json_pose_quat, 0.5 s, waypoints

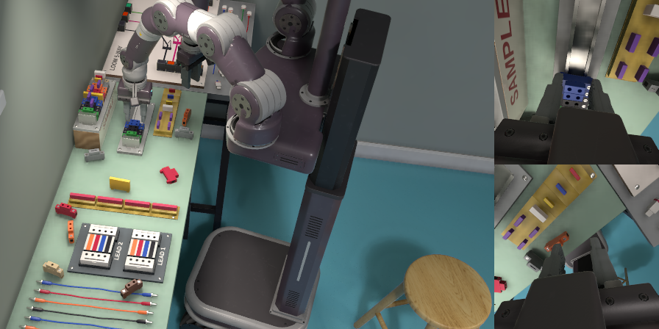R 346 -185 123, 0 0 -100, -34 -94 0, 37. L 462 -21 67, 0 0 -100, -98 -21 0, 37. Base. Camera -127 1296 1378, 12 -69 -72, -95 -28 11
{"right": {"position": [0.346, -0.185, 0.123], "rotation": [0.002, -0.985, 0.173, -0.001], "gripper": 0.037}, "left": {"position": [0.462, -0.021, 0.067], "rotation": [0.000, 0.777, -0.629, 0.001], "gripper": 0.037}, "base": [0.000, 0.000, 0.000]}

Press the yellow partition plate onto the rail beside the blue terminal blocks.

{"right": {"position": [0.345, -0.185, 0.123]}, "left": {"position": [0.422, 0.155, 0.085], "rotation": [0.000, 0.760, -0.650, 0.000], "gripper": 0.073}}
